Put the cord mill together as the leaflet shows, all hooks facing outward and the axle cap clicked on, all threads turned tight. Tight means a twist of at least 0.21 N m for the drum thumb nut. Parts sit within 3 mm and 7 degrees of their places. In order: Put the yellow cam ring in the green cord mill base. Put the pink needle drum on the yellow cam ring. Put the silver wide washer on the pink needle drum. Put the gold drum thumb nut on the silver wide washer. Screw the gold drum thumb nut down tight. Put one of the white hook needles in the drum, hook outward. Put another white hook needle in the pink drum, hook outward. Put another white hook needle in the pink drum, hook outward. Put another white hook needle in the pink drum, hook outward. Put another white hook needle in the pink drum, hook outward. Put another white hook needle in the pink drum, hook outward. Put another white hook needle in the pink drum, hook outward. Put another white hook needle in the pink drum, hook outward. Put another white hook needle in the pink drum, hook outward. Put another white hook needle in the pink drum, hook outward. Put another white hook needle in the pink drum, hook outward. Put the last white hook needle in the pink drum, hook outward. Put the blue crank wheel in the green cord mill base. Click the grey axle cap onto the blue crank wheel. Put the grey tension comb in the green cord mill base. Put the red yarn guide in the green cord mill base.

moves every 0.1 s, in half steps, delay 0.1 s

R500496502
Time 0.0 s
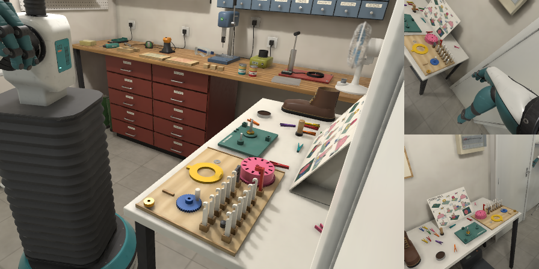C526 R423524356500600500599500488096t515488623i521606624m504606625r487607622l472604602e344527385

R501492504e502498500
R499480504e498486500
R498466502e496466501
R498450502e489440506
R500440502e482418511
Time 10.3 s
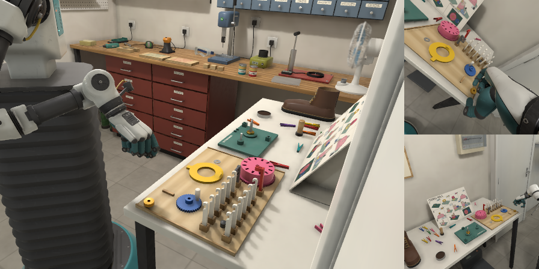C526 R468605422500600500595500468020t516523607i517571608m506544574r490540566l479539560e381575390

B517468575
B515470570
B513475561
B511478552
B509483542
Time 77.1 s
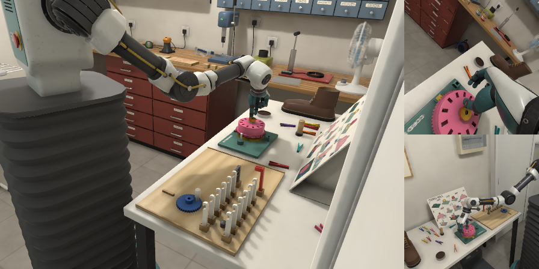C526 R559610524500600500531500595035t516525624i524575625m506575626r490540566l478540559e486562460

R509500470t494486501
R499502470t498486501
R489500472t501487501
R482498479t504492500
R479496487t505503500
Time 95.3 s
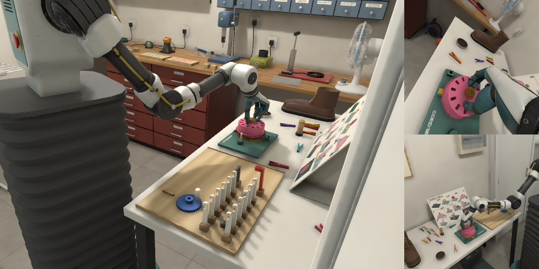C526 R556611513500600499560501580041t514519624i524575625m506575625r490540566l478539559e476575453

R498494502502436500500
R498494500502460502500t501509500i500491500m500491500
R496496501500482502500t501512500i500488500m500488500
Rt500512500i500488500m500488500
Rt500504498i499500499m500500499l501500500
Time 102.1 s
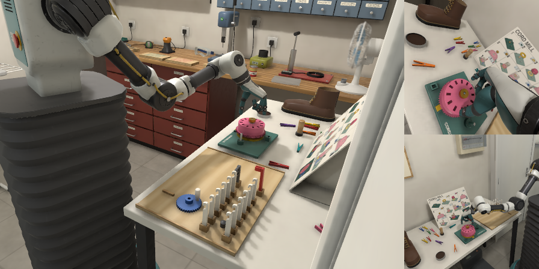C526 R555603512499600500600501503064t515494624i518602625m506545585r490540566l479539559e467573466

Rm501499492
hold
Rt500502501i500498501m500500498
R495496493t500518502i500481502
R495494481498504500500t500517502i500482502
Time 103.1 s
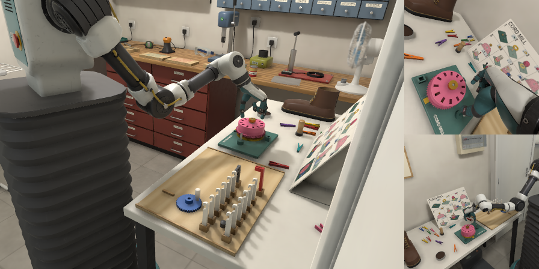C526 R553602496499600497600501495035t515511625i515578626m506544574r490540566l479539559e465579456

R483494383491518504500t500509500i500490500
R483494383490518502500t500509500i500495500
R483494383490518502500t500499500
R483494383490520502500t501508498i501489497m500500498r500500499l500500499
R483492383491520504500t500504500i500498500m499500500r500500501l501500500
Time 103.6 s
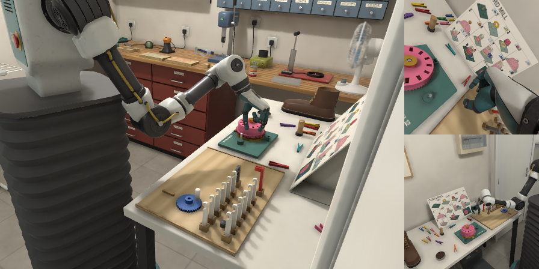C526 R549602467495599490598502479019t515522625i515568625m506544574r490540566l479539559e465586435

R483492383491518504500t501512498i501490498m500500499r500500499l500500499
R484492385491518504500t501521494i502483494m500500497r500500497l501501498
R483494383490518502500t500503499i500497499m501500500r500501500l500501500
R483494383490518502500t499492502i498510503m500500502r500500501l500500501
R483494383491518504500i498514504m500500502r500500502
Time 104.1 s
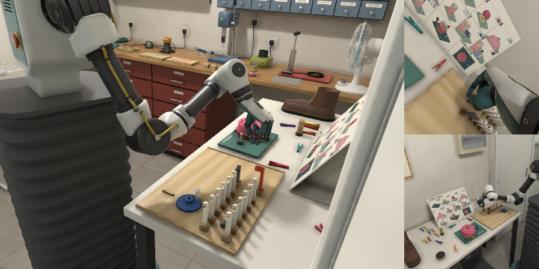C526 R546601437491598484593502464000t516537622i517555622m507544572r490540565l479540558e468584406

R484494385492518503500m500500501
R485498391492518501500
R487504403492516501500
R490514433494512503500
R494522468
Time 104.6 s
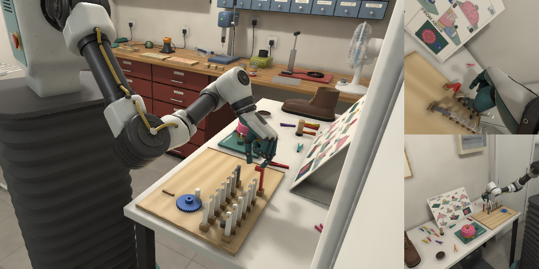C526 R542602409487597479587501450013t515527624i515566625m507544574r490540566l478539559e472562371

R497520494
hold
hold
hold
hold
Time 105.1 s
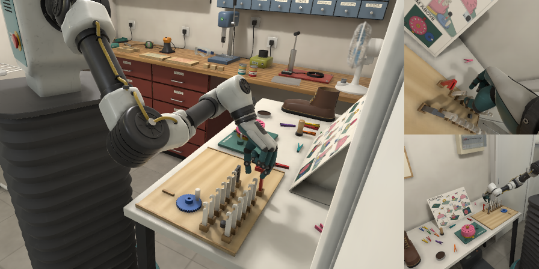C526 R541605407486597479586502449013t515527624i515566625m507544574r490540566l478539559e471563371

hold
hold
R501498504
hold
hold
R500498502
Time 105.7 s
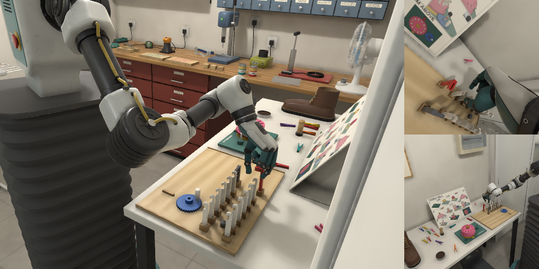C526 R542605407486597479586502449013t515527624i515566625m507544574r490540566l478539559e471563371

hold
hold
R498508502498502498500
R498518502498504498500
R496524503498504498500
R498520502t500506500i500496500
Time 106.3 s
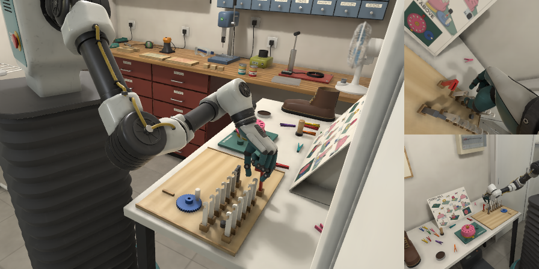C526 R542608407486597478585500448013t515527624i515566625m507544574r490540566l478539559e469568375

R498512502500502498500
R498504500i500495500
R498500500t500505500i500495500
Rt500504500i501495500
Rt500504500i501495500
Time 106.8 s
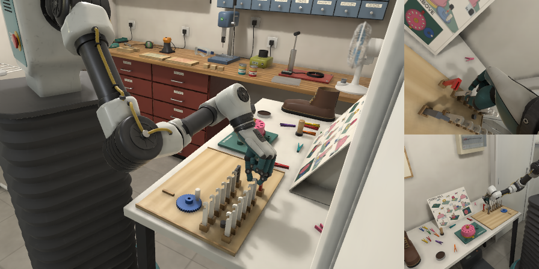C526 R541610407487597478585500447003t515534625i516560626m507544574r490540566l478539559e467570376

Rt500503499i500496499
Rt501509497i501490497m500500498r500500498l501500499
Rt502516494i503485494m500500497r500500497l501500497
Rt502517494i503484494m500500497
R501490504t502518494i503483493m500500497r500500497l501500497
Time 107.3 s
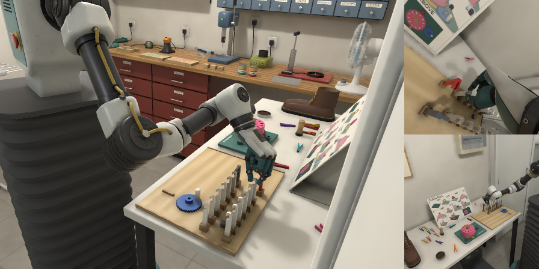C526 R541610407487597478585500447001t515535624i517558626m507544572r490540563l479539557e467570376

R501478504m500500497r500500497l501500498
R505458503m500500497l500500498
R513438502498498500500m500500497r500500497l500500498
R538434507500492500500
R571450512500486500500m500500497r500501497l500501498
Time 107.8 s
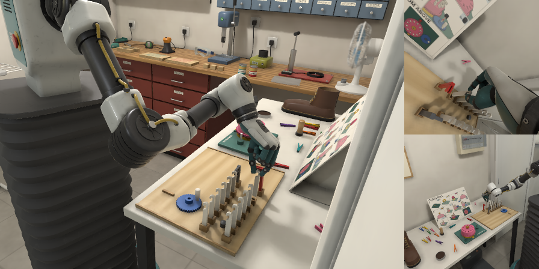C526 R545600407487597477586499449001t515535624i516558625m507544567r490540559l479539554e474562372

R583464534500476502500
R565470570500462500500m500500497l500501498
R535470604500452498500
R509474620500448498500m500501498r500501499l500501499
R494476627500446498500
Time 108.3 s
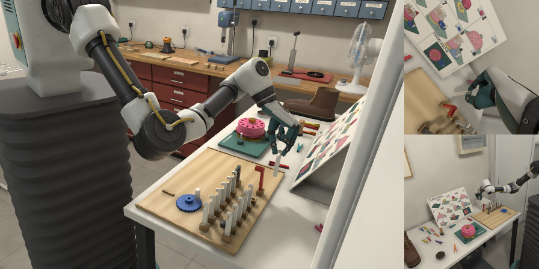C526 R558593424494597475598500478001t515535624i516558625m507544564r490541557l478541551e478574394

R488478628500444498500
R486482626500444500500r499501499
R484486627500444500500
R484490625500444500500
R482492625502444500500
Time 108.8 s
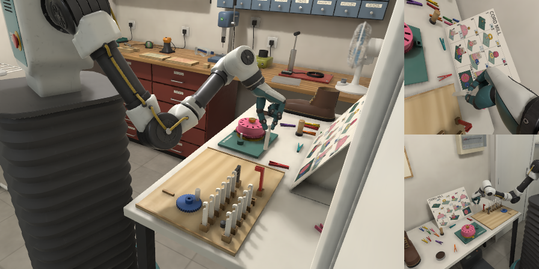C526 R556589456507596475597500526001t515535624i516558625m507545563r490542556l478541551e474583422

R479490624502444500500
R479490624502444500500
R479490624502444500500
R481492623502444500500
R482494617502446498500
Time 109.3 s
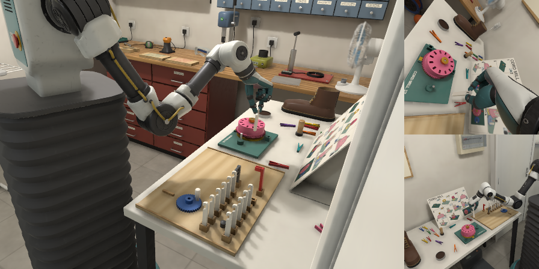C526 R552588487518597481573500568001t515535624i516558625m507545563r490542556l478541551e470582445

R484500604502452498500
R485510578500464500500
R491522542500480500500
R494522513502492500500
R496512501502498500500
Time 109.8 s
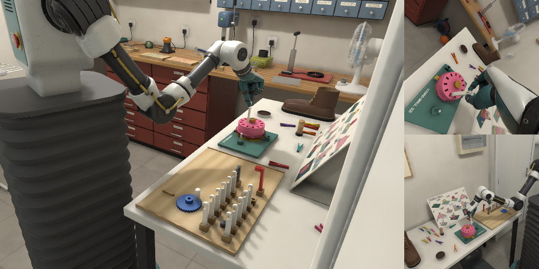C526 R550592504522597487553499585001t515535624i516558625m507545563r490542556l478541551e468579453

hold
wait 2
R498496500
hold
R498496498
R495496497
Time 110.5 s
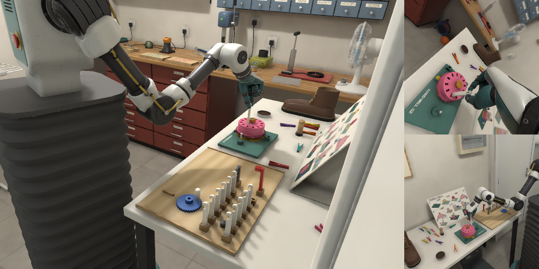C526 R550592504522597487553499585001t515535624i516558625m507545563r490542556l478541551e468579453

hold
hold
hold
R498502500500506500500
R498506500500512500500
R496510501
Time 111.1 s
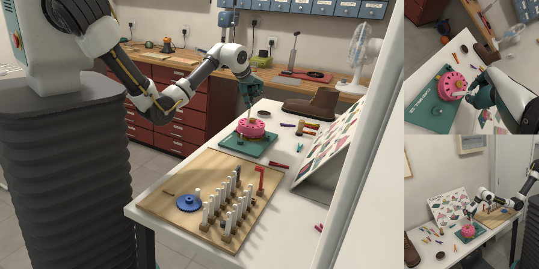C526 R550593504522597487555499583001t515535624i516558625m507545563r490542556l478541551e467580453

R496510501
R496510501
R498506500t503518494r500501500
hold
hold
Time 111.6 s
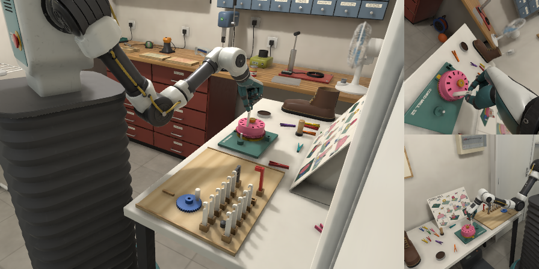C526 R550596504521597486557499582001t515535624i516558625m507545563r490543556l478541551e466580453

hold
R496510501
R496524501
R496542501
R496546501500502498500
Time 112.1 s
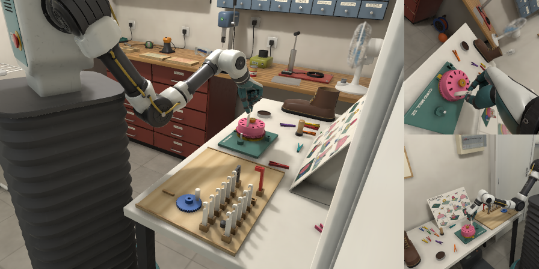C526 R550599504521597486557499582001t516535624i516558625m507545563r490543556l478541551e465581452

R491538506498520498500
R486518513500542498500
R481504520500560500500
R481498522500564500500
R485496519498556498500
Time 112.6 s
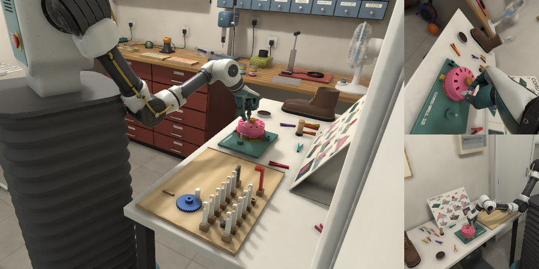C526 R548606506516597480579500561001t516535624i516558625m507545563r490543556l478541551e458581460

R490494512498540498500t502513496i502487496
R495496505500522500500t501505499i501496499
Rt500499500i500501500
R498498498t500497500i500503500
Rt500495500i499504500
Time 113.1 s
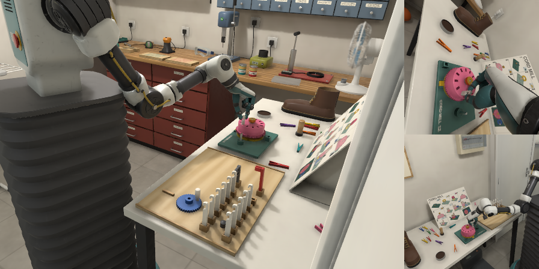C526 R546606508511597476592500540003t516534625i516560626m507545563r490543556l478541551e457578464

R496498501t500492499i499507499m500498503r500499502l500499501
Rt499494500m500499503r500498506l501498505
Rt499497500i499503500m499499508r500499504l500499504
Rl500499503
R498494500m500500504r500500502l500500502
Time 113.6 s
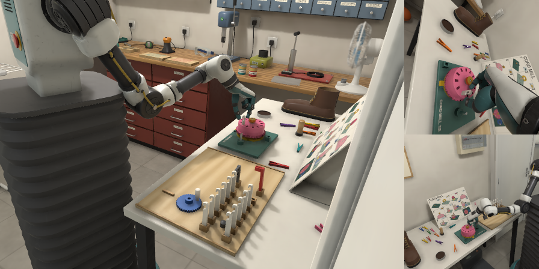C526 R546606508511597476591500540014t515527624i515567625m506543569r490541561l478540555e457578464

R498484500i500499500m500500502
R498470498m500500502l501500502
R500450486502504500500r500500502
R500440467504510499500m500500502r500500502l500500502
R506454432508524501500r500500502l500500502
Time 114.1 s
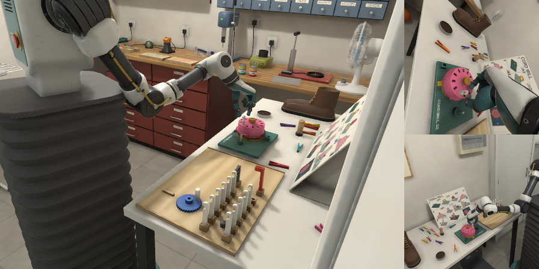C526 R546600506510597477592499539013t515527625i515567626m506543573r490541563l479539558e458578464

R509480401511534502500
R512496382513540502500m500501501r500499501
R511496378514540501500r500499501
R511496378514540501500
R509496381514540501500
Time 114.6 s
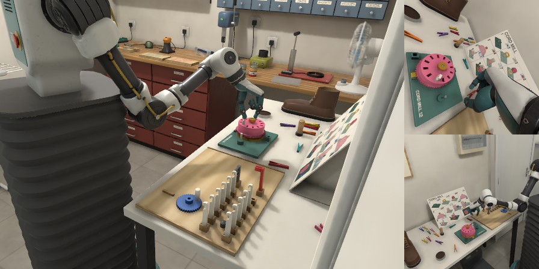C526 R549596481504599486599498510013t515527625i515567626m506544574r490540566l478539559e463585445

R510498383513542502500
R510496383513540502500
R509496391513538502500
R508496405510532500500
R504496432508524501500
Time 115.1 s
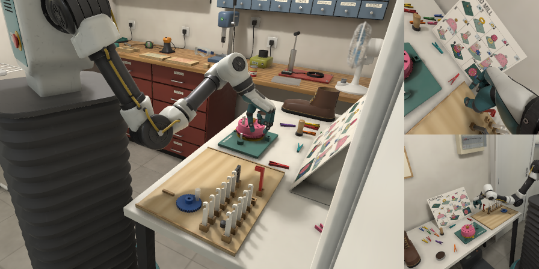C526 R552597453499600497597500476013t515527625i515567626m506544574r490540566l478539559e470584416

R501496459504514501500
R499496484
R499496496500502500500
hold
hold
